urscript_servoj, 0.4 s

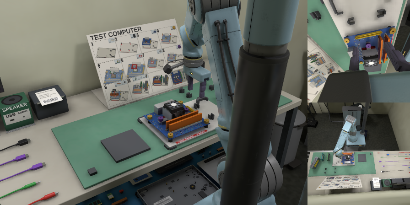R joints 4 23 -24 108 -4 61 42, 481 -178 123, 0 1 -100, -100 5 0, 55. Torso joints 465. Base. Camera -259 457 625, 73 -47 -50, -55 -84 -2
servoj([0.0735, 0.3997, -0.4257, 1.8835, -0.0733, 1.0585, 0.7304])
rq_move(61)
set_torso([0.465])
set_base([0.000, 0.000, 0.0000])

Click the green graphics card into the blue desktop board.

servoj([0.0696, 0.3989, -0.4258, 1.8844, -0.0746, 1.0578, 0.7350])
set_base([-0.001, -0.060, -0.0001])
